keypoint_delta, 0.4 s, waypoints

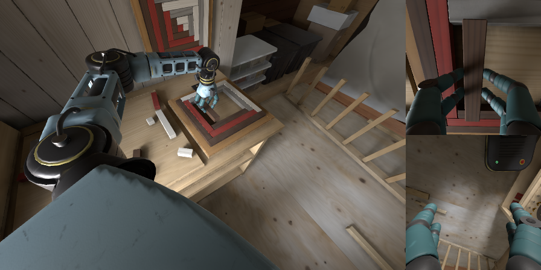R 434 343 -85, 0 100 0, -79 0 61, 112, tips 19 -66 131, 19 66 131, -19 66 131, -19 -66 131. L 16 485 507, 0 100 0, 83 0 55, 24, tips 18 20 131, 19 -20 131, -19 -20 131, -19 20 131. Base. Head 38 55. Camera 552, 0 82 57, 100 0 0

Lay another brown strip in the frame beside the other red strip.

Rt500500500i500500500m500500500r500500500 L500523500488499491513500507t500489497i500520492m500519492r500480492 B500500500 E499500
